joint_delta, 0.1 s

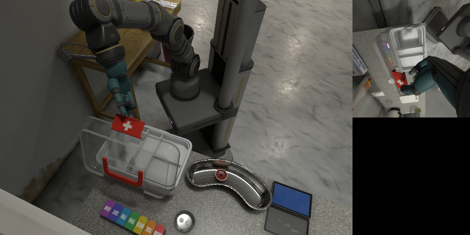R joints -37 21 -3 40 34 100 150, 365 366 287, 7 94 -33, -28 -29 -91, 22, tips 12 15 104, 12 62 106, 5 37 62. Torso joints 426. Camera 381 700 699, -22 -55 -80, -92 38 -1

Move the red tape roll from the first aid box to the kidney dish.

R488521503476496495512493t500504500i500493500m500500500
